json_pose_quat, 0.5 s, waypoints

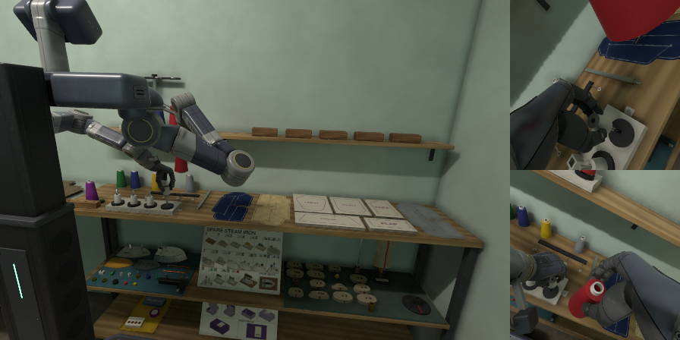R 365 -196 298, 0 26 -97, 100 0 0, 31, tips 15 22 124, 23 68 125, 6 69 125, -11 43 56, -22 42 51. L 422 -94 113, 6 -2 -100, -88 48 -6, 20, tips 16 -28 124, 24 -63 125, 6 -63 126, -10 -43 56, -22 -42 51. Base. Camera -632 -634 522, 96 13 -27, 14 -99 3
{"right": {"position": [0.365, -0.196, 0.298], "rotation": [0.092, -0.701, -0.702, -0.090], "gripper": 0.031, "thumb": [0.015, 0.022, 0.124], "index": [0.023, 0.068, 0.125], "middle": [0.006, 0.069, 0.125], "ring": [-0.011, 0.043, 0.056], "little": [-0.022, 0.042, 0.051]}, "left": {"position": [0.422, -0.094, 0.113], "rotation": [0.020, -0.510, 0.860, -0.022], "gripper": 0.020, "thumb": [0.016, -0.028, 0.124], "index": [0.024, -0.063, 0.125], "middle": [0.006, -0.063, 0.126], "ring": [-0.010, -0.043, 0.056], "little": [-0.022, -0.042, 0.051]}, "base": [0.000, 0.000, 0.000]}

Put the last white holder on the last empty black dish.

{"right": {"gripper": 0.016, "thumb": [0.019, 0.056, 0.112], "index": [0.021, 0.050, 0.120], "middle": [0.006, 0.054, 0.120], "little": [-0.021, 0.041, 0.051]}, "left": {"position": [0.417, -0.095, 0.093], "rotation": [0.022, -0.510, 0.860, -0.027], "gripper": 0.005, "thumb": [0.016, -0.049, 0.118], "index": [0.022, -0.053, 0.122], "middle": [0.006, -0.051, 0.121], "little": [-0.021, -0.042, 0.051]}}
